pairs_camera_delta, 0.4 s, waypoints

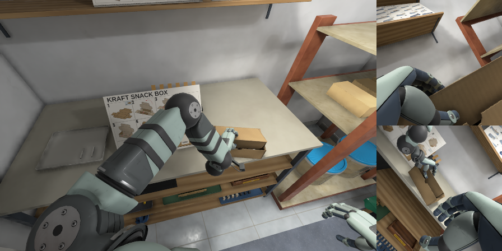R 373 257 415, -7 48 88, -26 -86 45, 37, tips 13 14 104, 18 64 105, 4 64 105, -10 64 102. L 212 63 730, 55 7 83, -7 100 -3, 34, tips 13 -14 104, 18 -58 105, 4 -62 105, -10 -73 102. Base. Head 33 47. Camera 681, 0 -68 -73

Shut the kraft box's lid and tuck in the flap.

R: position x=+0 y=+0 z=+0 rotation rx=-0.1 ry=+0.0 rz=+0.0 grip=+1 thumb thumb_x=+0 thumb_y=+0 thumb_z=+0 index index_x=+0 index_y=+0 index_z=+0 ring ring_x=+0 ring_y=+0 ring_z=+0 | L: position x=+1 y=+4 z=-1 rotation rx=-0.5 ry=-0.1 rz=+0.0 grip=-16 thumb thumb_x=+0 thumb_y=-4 thumb_z=+0 index index_x=+0 index_y=+4 index_z=-1 middle middle_x=+0 middle_y=+2 middle_z=+0 ring ring_x=+0 ring_y=+0 ring_z=+0 | base forward=+0 left=+0 turn_left=+0.0
